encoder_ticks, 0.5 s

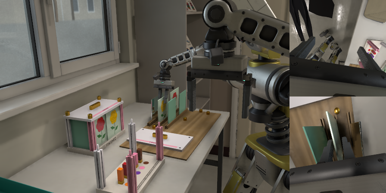R joints 59 112 -86 78 -57 68 -91, 213 -646 142, 18 18 -97, 74 -67 1, 24. L joints 134 59 -102 99 -63 112 -92, 380 300 413, 0 0 -100, 71 -71 0, 110. Torso joints 398. Base. Camera 686 859 626, -23 -93 -28, -97 25 -4
2721,3324,1075,2931,1402,2821,1010,24,3573,2720,888,3176,1332,3322,1003,110,398,0,0,2048

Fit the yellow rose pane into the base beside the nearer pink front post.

2720,3318,1055,2930,1408,2802,1003,0,3573,2720,888,3176,1332,3322,1003,110,398,0,0,2048
